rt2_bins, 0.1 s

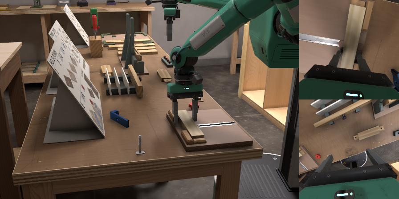R 534 -1 236, 0 0 -100, 0 -100 0, 110. L 488 442 35, -4 17 -99, 98 21 0, 54. Base. Camera 577 1480 503, 3 -93 -36, -100 -3 -1

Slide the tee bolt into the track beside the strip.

0 128 128 128 128 128 128 0 128 128 132 128 128 128 129 128 128 128
